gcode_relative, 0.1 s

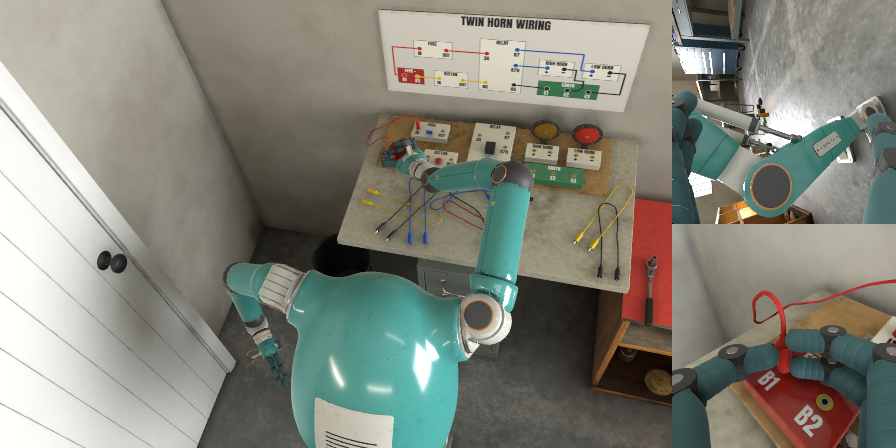R 663 128 915, 66 69 -30, 73 -68 4, 5, tips 0 -12 129, 12 9 129, -12 11 130. L 24 370 455, -68 -63 -38, 25 29 -93, 126, tips 0 75 145, 12 -74 147, -12 -74 147. Base. Camera -509 -291 2340, 50 29 -82, 29 -94 -16

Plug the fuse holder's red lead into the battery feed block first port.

T1 G91 G1 X0.0 Y0.0 Z0.0 A0.0 B0.0 C0.0 S20.4
T1 M100 (index) 0.0 1.5 0.5
T1 M100 (middle) 0.0 1.1 0.4
